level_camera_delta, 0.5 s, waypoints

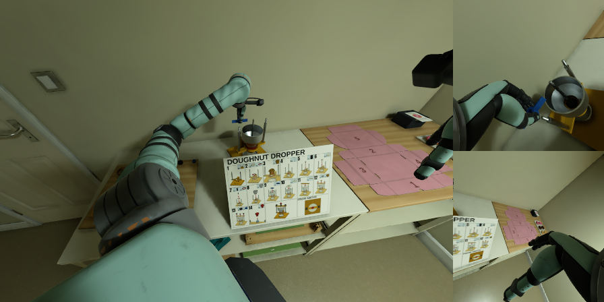R 299 173 159, 0 100 0, 79 0 61, 81, tips 13 -10 103, 18 89 104, 3 90 105. L 49 369 596, 1 100 -1, -4 -1 -100, 10, tips 13 -29 104, 18 -50 105, 3 -53 106. Base. Head 52 41. Camera 655, -3 69 73, 100 4 0

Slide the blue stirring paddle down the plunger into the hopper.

R500500500500500500500 L548494528501467500490t500494498i499504499m501505498 B500500500
